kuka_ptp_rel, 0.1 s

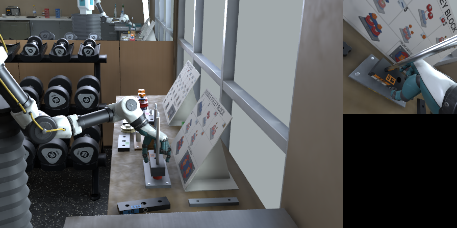R joints 23 0 74 -27 -69 31, 549 -309 63, -9 -15 -98, 86 -51 0, 41, tips 16 8 124, 15 85 125, 7 44 74, -10 40 66, -21 39 59. Torso joints 447. Base. Camera -232 -1422 661, 58 76 -30, 80 -60 2

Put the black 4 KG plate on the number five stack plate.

PTP_REL {A1 -0.72, A2 -0.40, A3 3.19, A4 -0.06, A5 -2.23, A6 -1.09}
